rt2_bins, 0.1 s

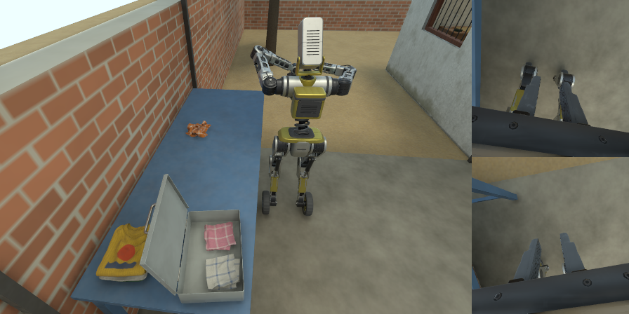R 488 -91 166, 21 0 -98, 0 -100 0, 30. L 339 30 167, 0 0 -100, -1 -100 0, 30. Base. Camera -1401 351 1013, 76 5 -65, 5 -100 -1

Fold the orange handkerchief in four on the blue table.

0 128 128 128 128 128 128 186 128 128 128 128 128 128 186 128 128 133
